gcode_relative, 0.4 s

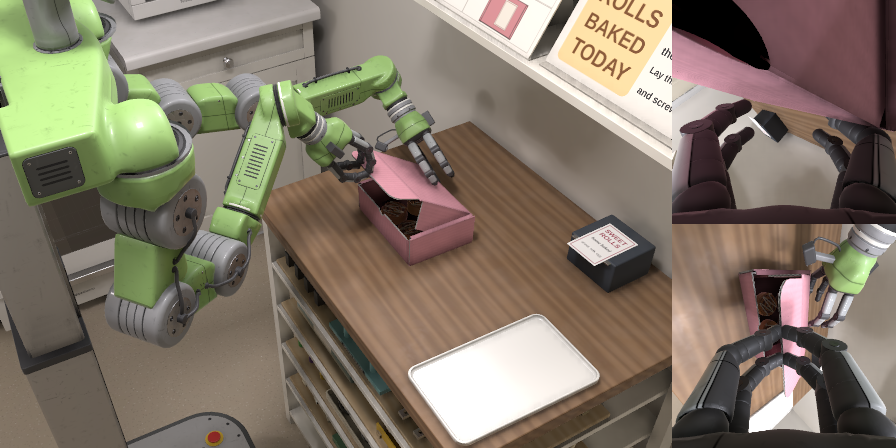R 536 27 1047, 65 -1 -76, 76 -2 65, 0, tips 18 -7 146, 18 3 145, -18 4 145, -18 -7 145. L 727 23 957, 17 -77 -62, 50 60 -62, 77, tips 18 48 147, 18 -44 147, -18 -45 147, -18 44 146. Base. Camera -59 -1092 1973, 33 69 -65, 89 -45 -3

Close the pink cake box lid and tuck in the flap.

T1 G91 G1 X2.3 Y-0.1 Z-36.3 A0.0 B-4.7 C0.5 S0.0
T1 M100 (thumb) -0.1 1.0 0.4
T1 M100 (index) 0.0 -1.5 -0.3
T1 M100 (middle) 0.0 -0.9 -0.3
T1 M100 (ring) 0.0 1.0 -0.1
T2 G91 G1 X-0.7 Y0.5 Z0.6 A-0.1 B-3.0 C0.3 S61.8
T2 M100 (thumb) 0.8 -3.1 -0.5
